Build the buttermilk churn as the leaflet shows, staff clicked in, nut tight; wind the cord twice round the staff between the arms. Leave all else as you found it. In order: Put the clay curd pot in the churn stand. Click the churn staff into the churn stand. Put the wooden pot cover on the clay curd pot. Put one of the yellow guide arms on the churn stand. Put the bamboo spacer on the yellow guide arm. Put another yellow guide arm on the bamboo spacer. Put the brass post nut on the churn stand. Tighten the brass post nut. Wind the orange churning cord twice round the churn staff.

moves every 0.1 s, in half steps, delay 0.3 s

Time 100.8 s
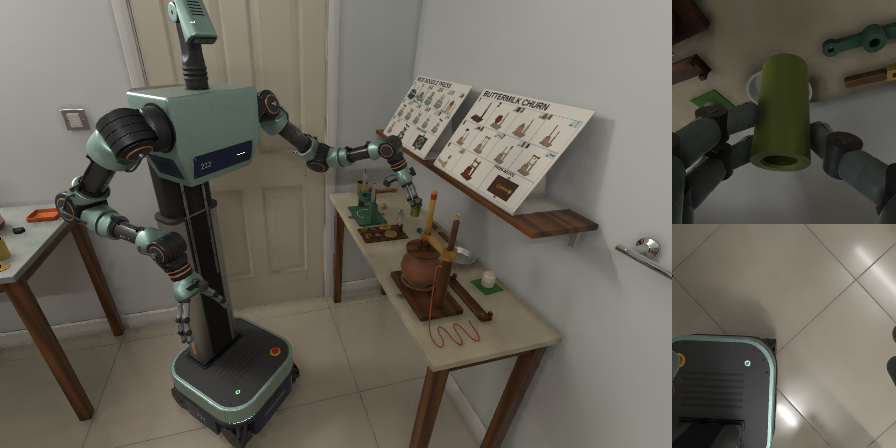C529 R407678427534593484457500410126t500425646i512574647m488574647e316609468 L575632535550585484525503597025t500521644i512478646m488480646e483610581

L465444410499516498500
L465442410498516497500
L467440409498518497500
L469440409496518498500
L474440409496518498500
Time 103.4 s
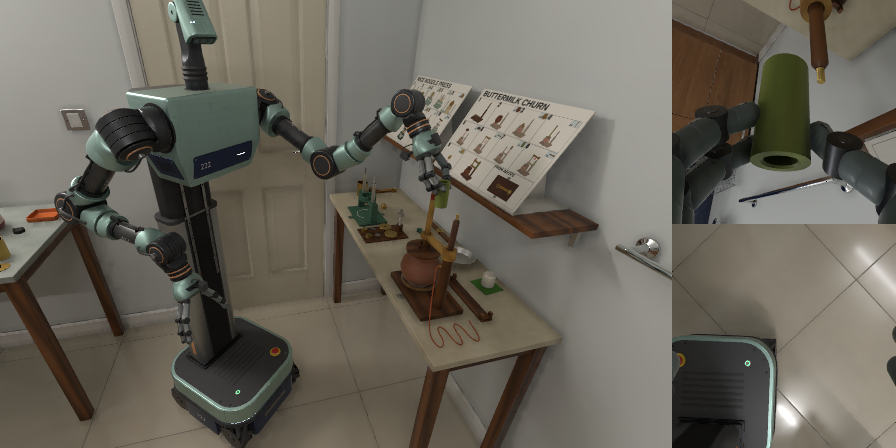C529 R407678427534593484457500410126t500425646i512574647m488574647e316609468 L568584455541581457572500569025t500521644i512478646m488480646e493588512

L512498500501500502500
L522498499
L532500500499500503500
L538500502499500503500
L538500502501500502500
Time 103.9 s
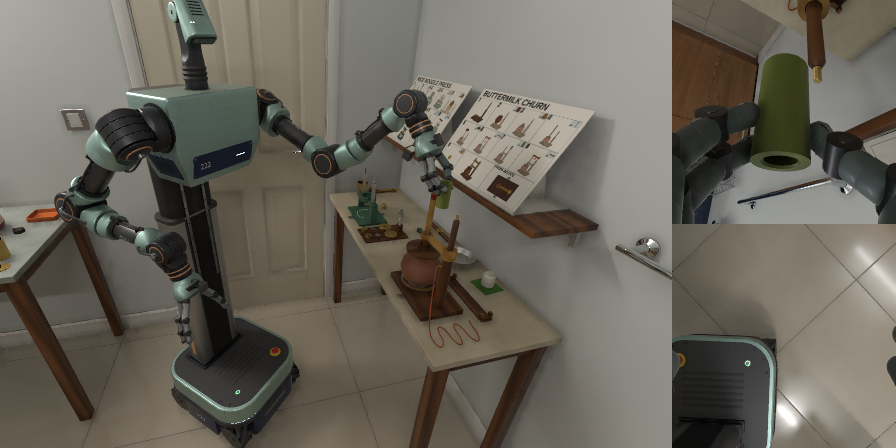C529 R407678427534593484457500410126t500425646i512574647m488574647e316609468 L571584454540581458572501569025t500521644i512478646m488480646e494585512

L534502499501500502500
L529506498
L518516499
L508524502500500500500
L501528502
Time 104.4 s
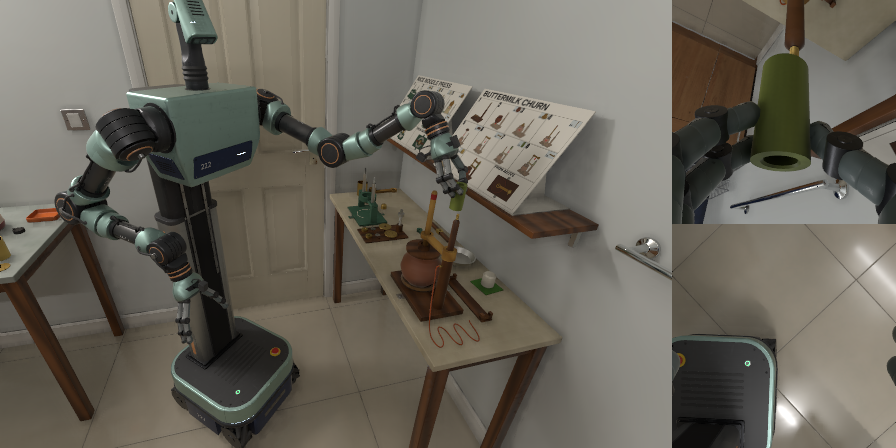C529 R407678427534593484457500410126t500425646i512574647m488574647e316609468 L580585454538582458572502569025t500521644i512478646m488480646e499577514

L498528501
L497530502
L497532502
L497536502
L498544501
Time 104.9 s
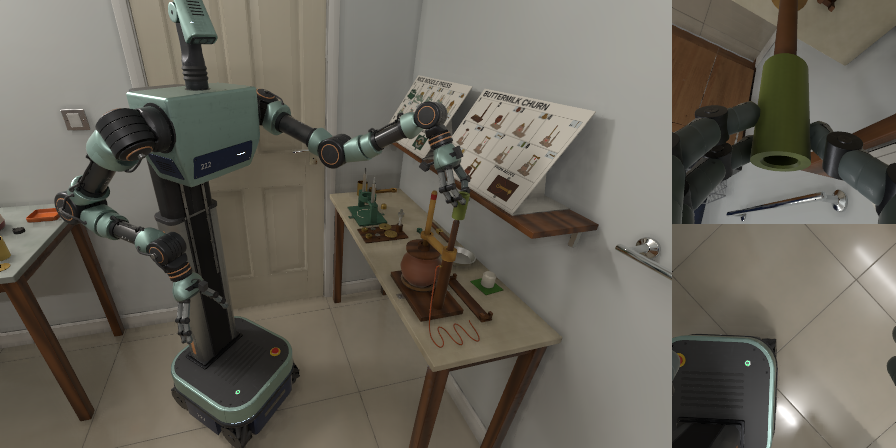C529 R407678427534593484457500410126t500425646i512574647m488574647e316609468 L582592454538583458572502569025t500521644i512478646m488480646e499579515

L498548501
L498554501
L497552502
L497550502
L498540501
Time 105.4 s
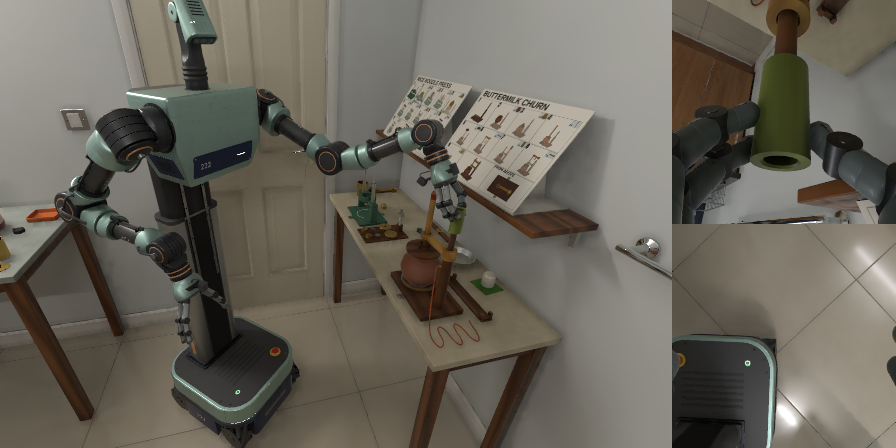C529 R407678427534593484457500410126t500425646i512574647m488574647e316609468 L582605454538583458572502569025t500521644i512478646m488480646e496587516

L498530501
L498522501
L497516502
L498510504
L499506503
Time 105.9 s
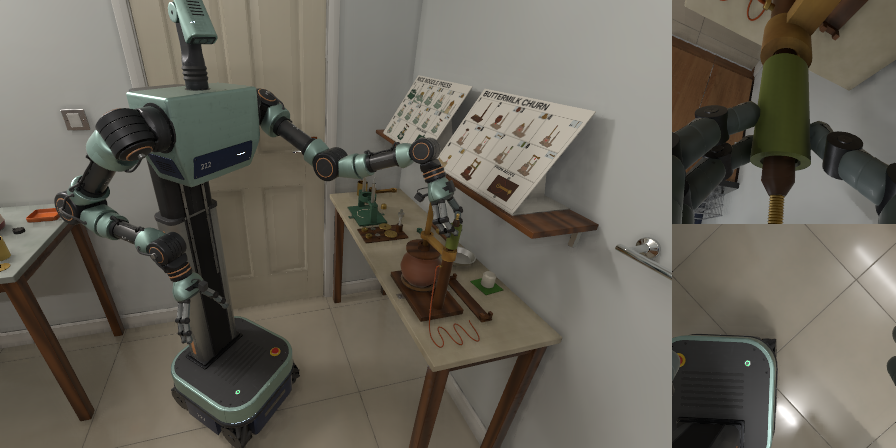C529 R407678427534593484457500410126t500425646i512574647m488574647e316609468 L582616454538583458572502569025t500521644i512478646m488480646e494591517

hold
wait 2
Rt500508500i500492500m500492500 Lt500490497i500510497m500507498
Rt500512500i500488500m500488500 Lt500501500i500501500m500501500
Rt500511500i500489500m500489500 Lt500501500i500499500m500499500
Rt500509499i500490499m500490499 Lt500502500i500497500m500497500
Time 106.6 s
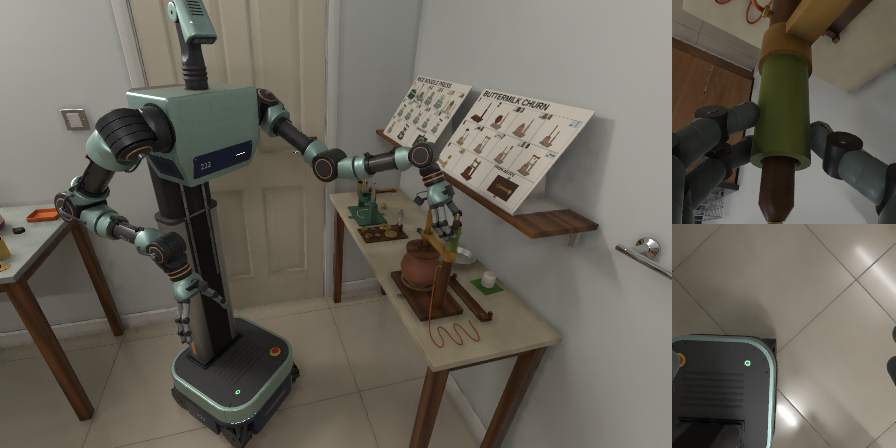C529 R407678427534593484457500410126t500425646i512573647m488573647e316609468 L582618454538582458572502569025t500521644i512478646m488480646e494592517

Rt500507500i500489500m500489500 Lt500503500i500496500m500496500
Rt500506500i500489500m500489500 Lt500508500i500492500m500491500
Rt500506500i500488500m500488500 Lt500511500i500490500m500489500
Rt500507500i500489500m500489500
Rt500507500i500489500m500489500
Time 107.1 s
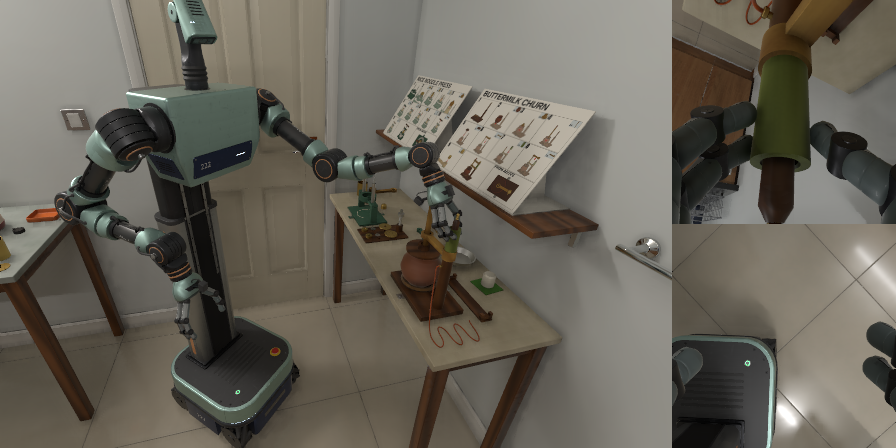C529 R407678427534593484457500410096t500442646i512555647m488555647e316609468 L582618454538583458572502569033t500525645i512474646m488476646e494592518

Rt500508500i500489500m500489500
Rt500509500i500495500m500495500
Rt500509500i500495500m500495500 Lt500501501m500499501
Rt500509500
Rt500501500i500496500m500496500
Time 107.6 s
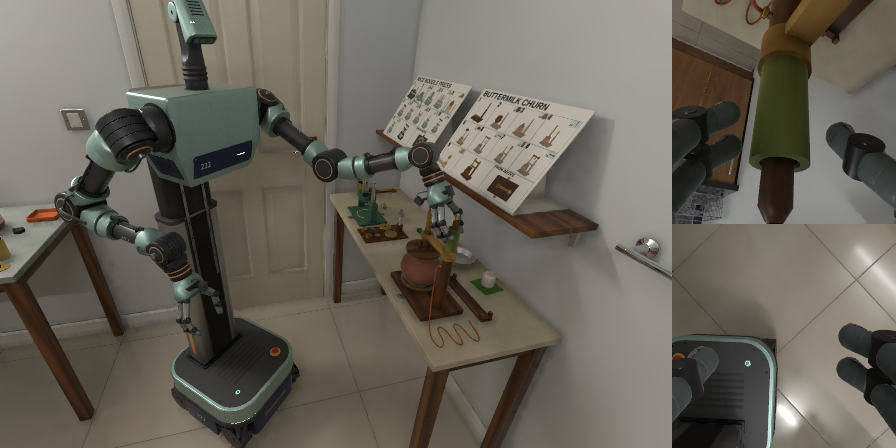C529 R407678427534593484457500410069t500452646i512538647m488538647e316609468 L582618454538583458572502569052t500535645i512465646m488466646e494592518

Rt500512498i500488498m500488498
Rt500503499i500498499m500498499
Rt500502500i500503500m500503500 L495496503
L490492510
L481486520
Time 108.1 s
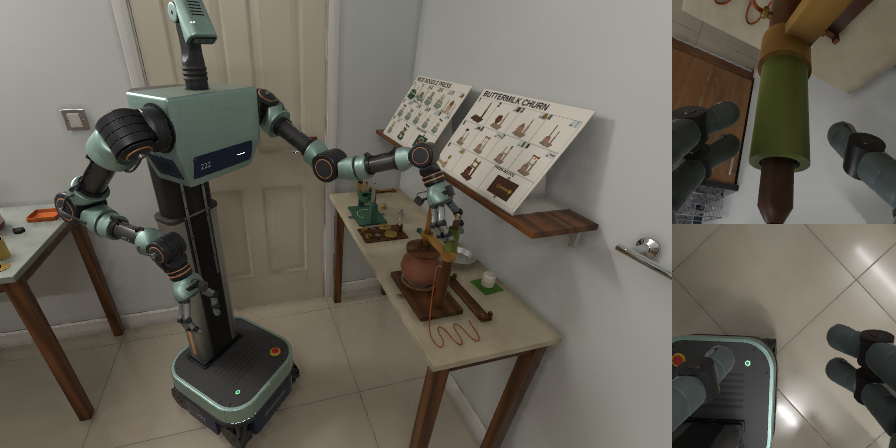C529 R407678427534593484457500410048t500464645i512530646m488530646e316609468 L582618454538583458572502569054t500536646i512465646m488465647e494592518

L473478529
L460482532503502501500
L453492527504504500500
L446510519505506502500
L437532510508508502500
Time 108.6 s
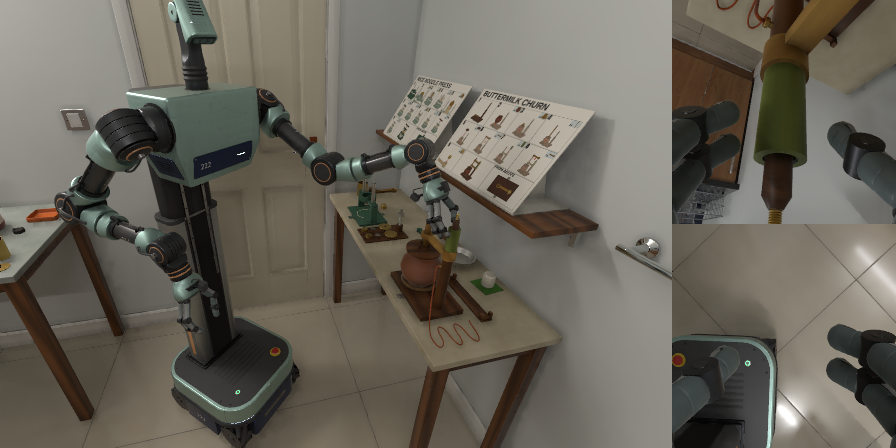C529 R407678427534593484457500410054t500463646i512535646m488535646e316609468 L577615458538582458572502569054t500536646i512465646m488465647e491598520

L426550515510508501500
L422556525509506500500
L420556541505502502500
L422552553505498504500
L423550562503494505500
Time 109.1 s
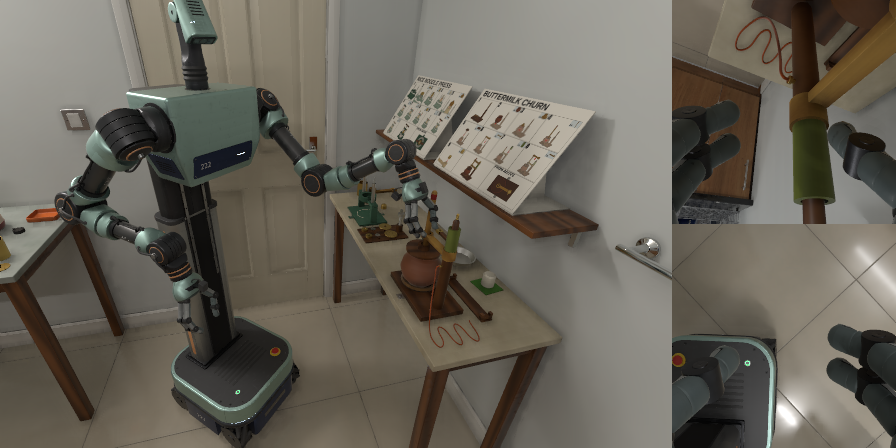C529 R407678427534593484457500410054t500463646i512535646m488535646e316609468 L561623463535585462576498565054t500536646i512465646m488465647e478612522

L426548565502494503500
L426548567502492503500
L427544569500492504500
L425544570500492504500
L425546570500492504500
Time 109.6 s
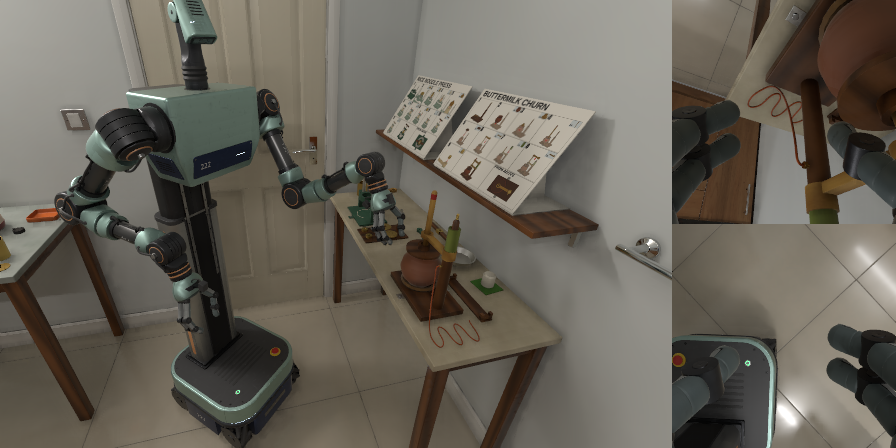C529 R407678427534593484457500410054t500463646i512535646m488535646e316609468 L541637478534587465574497567054t500536646i512465646m488465647e459627534

L426546567500492504500
L425546566500492504500
L422548565503492505500
L423546562503494505500
L423548562503494505500
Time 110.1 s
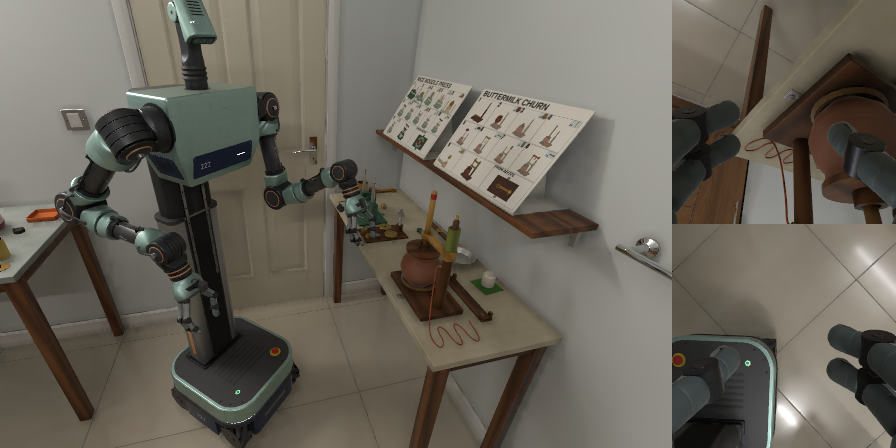C529 R407678427534593484457500410054t500463646i512535646m488535646e316609468 L521649496534588468569500573054t500536646i512465646m488465647e439634554

L423548559500494504500
L422548558502494503500
L420546557503494505500
L418546558503494505500
L421544559504496502500
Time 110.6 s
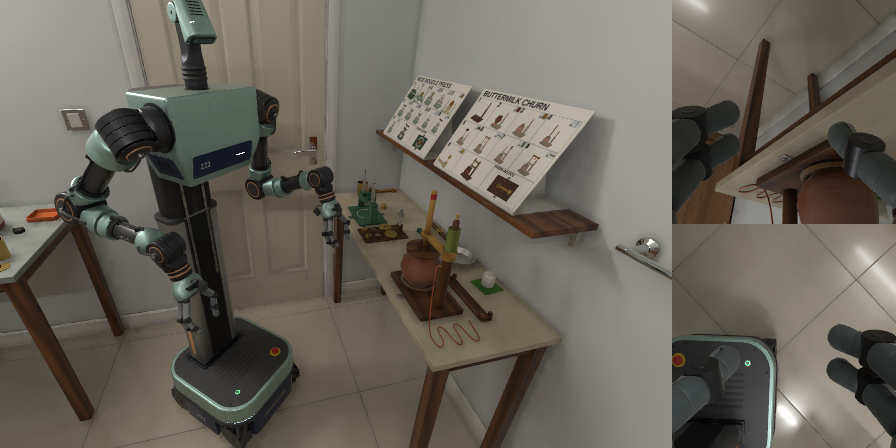C529 R407678427534593484457500410054t500463646i512535646m488535646e316609468 L500662512532590471564501577054t500536646i512465646m488465647e416630574

L422544560504496502500
L427540557504494502500
L438532549504496502500
L455522535504498502500
L476512518501498502500
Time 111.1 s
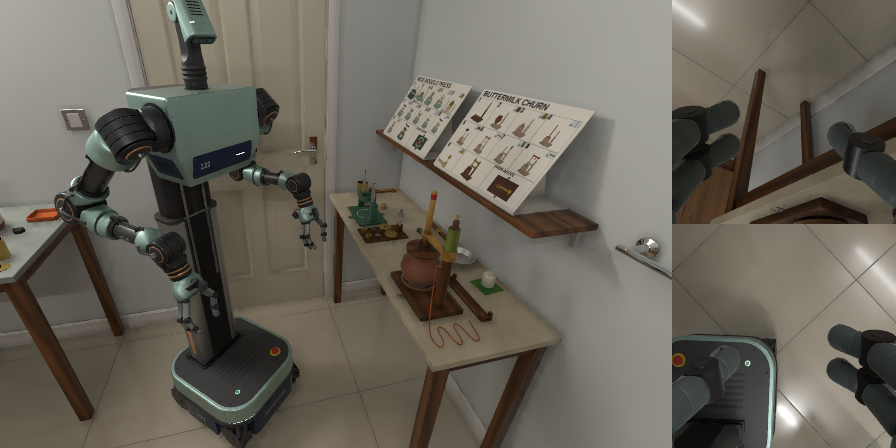C529 R407678427534593484457500410054t500463646i512535646m488535646e316609468 L479674528531592476560501580054t500536646i512465646m488465647e396615591

hold
hold
L502500499
hold
hold
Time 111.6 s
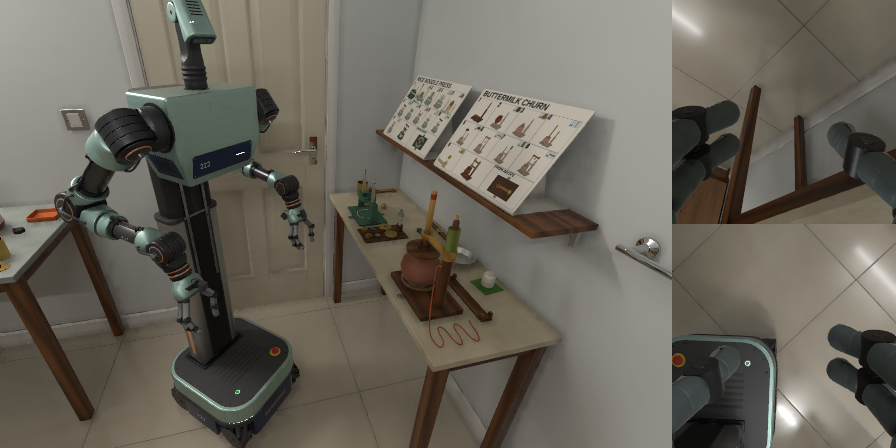C529 R407678427534593484457500410054t500463646i512535646m488535646e316609468 L471678534530593478558501581054t500536646i512465646m488465647e391609595

hold
L503500498
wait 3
B500500501
B501501505
B502502511
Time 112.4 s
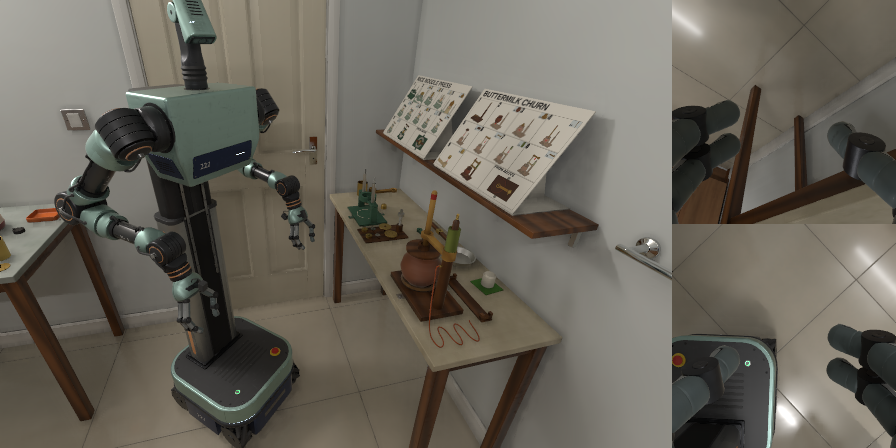C529 R407678427534593484457500410054t500463646i512535646m488535646e316609468 L471678534530593478558501581054t500536646i512465646m488465647e392609595

B504502518
B505503524
B506504530
B507505535
B508506541
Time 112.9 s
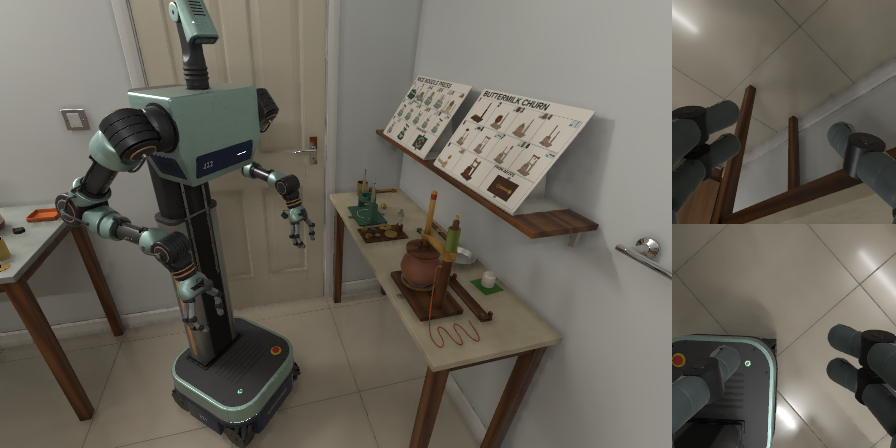C529 R412678428534593485460500408054t500463646i512535646m488535646e319609466 L471678538531593479555501583054t500536646i512465646m488465647e390609595

B509507546
B510508552
B511508557
B512509562
B513509566
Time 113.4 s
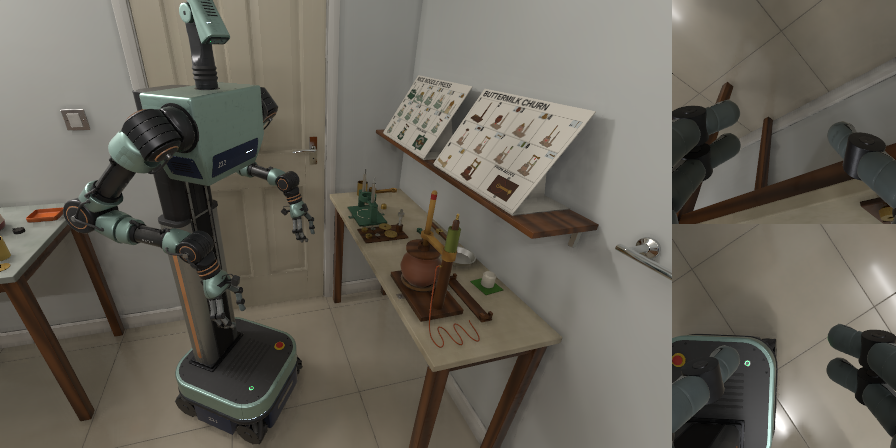C529 R431678434536593491476500403054t500463646i512535646m488535646e334609456 L472678552534593484541501591054t500536646i512465646m488465647e382609595

B513510571
B514511573
B515512577
B515512579
B515512581
